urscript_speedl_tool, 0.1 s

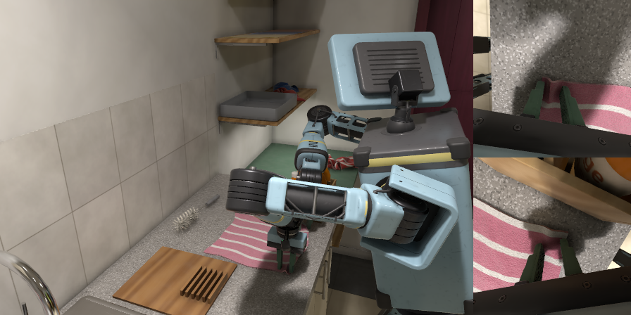R 231 733 1184, -4 99 17, 98 0 19, 26. L 136 733 952, -1 100 0, -91 -1 41, 26. Base. Camera 1659, -1 36 93, 100 2 0

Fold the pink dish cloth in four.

speedl(in_tool([0.008, -0.002, -0.006, 0.05, 0.00, 0.01]), a=5) # right
rq_move(208) # right
speedl(in_tool([0.001, 0.008, -0.001, 0.07, -0.02, 0.00]), a=5) # left
rq_move(206) # left
set_base([0.000, 0.000, 0.00])
